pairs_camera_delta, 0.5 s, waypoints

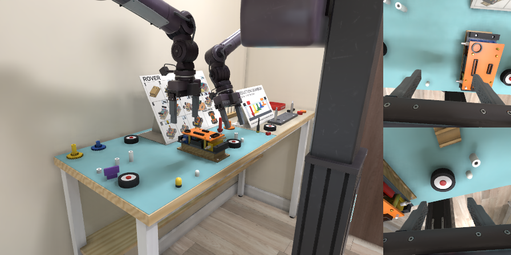R 170 -15 991, 28 96 -7, 79 -18 59, 72. L -23 -36 830, -1 96 30, 65 -22 72, 93. Base. Camera 364, 1 -96 -29

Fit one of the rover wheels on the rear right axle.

R: position x=-3 y=+23 z=+0 rotation rx=-2.7 ry=+1.5 rz=-1.4 | L: position x=-59 y=+2 z=-120 rotation rx=-0.3 ry=+0.1 rz=+0.0 | base forward=+0 left=+0 turn_left=+0.0
